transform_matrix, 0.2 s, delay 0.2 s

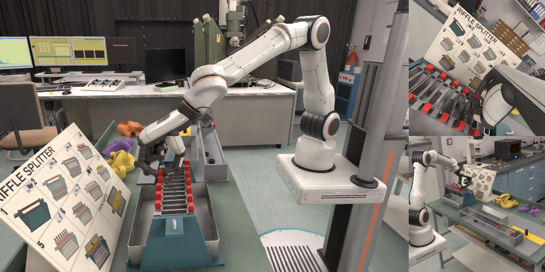R 652 305 144, 2 -1 -100, 100 4 2, 0, tips 24 50 154, 26 78 156, 9 64 89, -15 60 80, -31 59 73. Base. Camera 555 970 509, -4 -94 -35, -100 4 1
matrix: -0.042 0.999 0.020 0.652 0.999 0.043 -0.014 0.305 -0.015 0.020 -1.000 0.144; gripper: 0.000; thumb: 0.024 0.050 0.154; index: 0.026 0.078 0.156; middle: 0.009 0.064 0.089; ring: -0.015 0.060 0.080; little: -0.031 0.059 0.073
base: 0.000 0.000 0.000

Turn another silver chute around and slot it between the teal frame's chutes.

matrix: -0.043 0.999 0.019 0.652 0.999 0.043 -0.014 0.305 -0.015 0.019 -1.000 0.143; gripper: 0.004; thumb: 0.025 0.047 0.154; index: 0.026 0.081 0.157; middle: 0.009 0.064 0.090; ring: -0.015 0.059 0.080
